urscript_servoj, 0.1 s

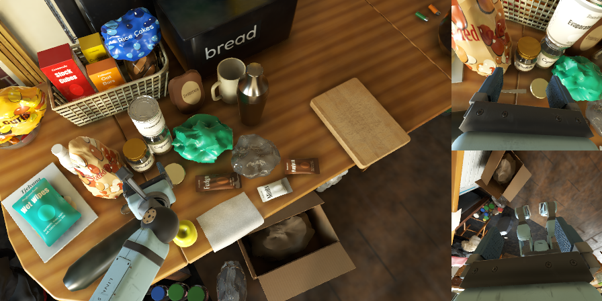R joints 97 12 -82 97 -82 98 -94, 509 40 268, 0 0 -100, 0 -100 0, 94. L joints 119 105 -130 112 22 -54 -103, 474 745 126, 63 58 -52, 68 -73 2, 79. Torso joints 335. Camera 285 469 861, 39 13 -91, 26 -97 -2
servoj([1.6844, 0.2102, -1.4334, 1.6933, -1.4395, 1.7162, -1.6413]) # right
rq_move(0) # right
servoj([2.0802, 1.8403, -2.2622, 1.9549, 0.3832, -0.9422, -1.7941]) # left
rq_move(41) # left
set_torso([0.335])

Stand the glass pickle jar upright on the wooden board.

servoj([1.6849, 0.2106, -1.4329, 1.6941, -1.4390, 1.7164, -1.6406]) # right
servoj([2.0479, 1.8297, -2.2613, 1.9449, 0.3425, -0.9132, -1.7743]) # left
